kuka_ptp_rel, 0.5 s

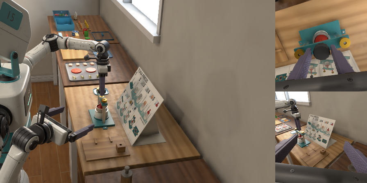R joints -1 55 53 133 -59 77 -2, 347 -249 1255, 56 80 -23, 77 -60 -21, 128. L joints 113 60 -106 90 -79 94 -150, 481 372 1045, 0 0 -100, -2 100 0, 52. Torso joints 394. Base. Camera 368 -1322 1926, 16 87 -46, 99 -15 6

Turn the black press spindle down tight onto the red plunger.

R: PTP_REL {A1 0.00, A2 0.02, A3 -0.07, A4 -0.03, A5 -0.03, A6 -0.03, A7 -0.03}
L: PTP_REL {A1 1.82, A2 -0.40, A3 -2.74, A4 -0.16, A5 0.94, A6 -1.22, A7 35.25}
